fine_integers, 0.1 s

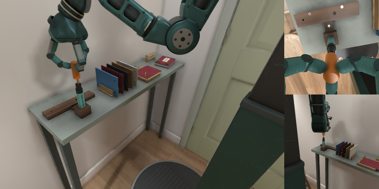R 364 288 187, 0 -1 -100, -54 -84 1, 18, tips 0 -18 135, 15 9 135, -15 8 135. Base. Camera -99 470 412, 56 -61 -55, -70 -71 8
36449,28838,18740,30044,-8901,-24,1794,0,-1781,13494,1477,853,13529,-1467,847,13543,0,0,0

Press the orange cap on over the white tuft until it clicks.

36434,28814,18769,30045,-8899,-21,314,0,-1262,13178,618,356,12962,-597,343,12965,0,0,0
